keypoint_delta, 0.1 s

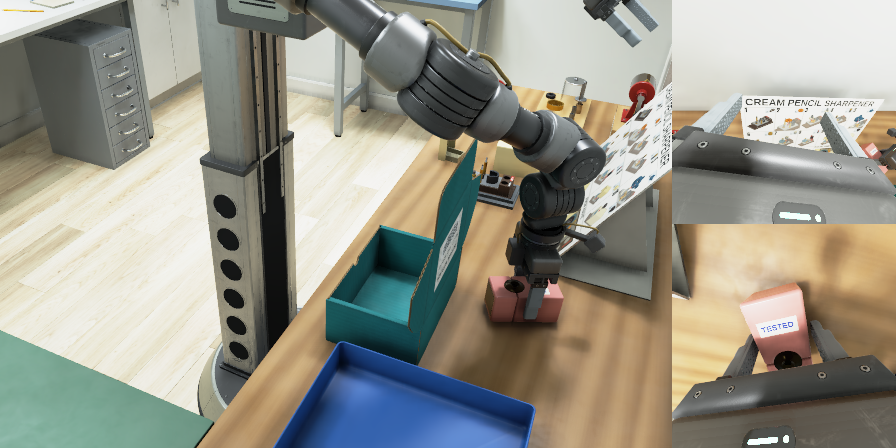R 338 715 822, -1 100 0, 0 0 -100, 71. L 603 382 1221, 66 56 -50, -61 0 -80, 110. Base. Camera 752, 1 57 82, 100 -2 0

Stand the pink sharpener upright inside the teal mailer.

R499506500503500460503500540 L500500500 B500500500
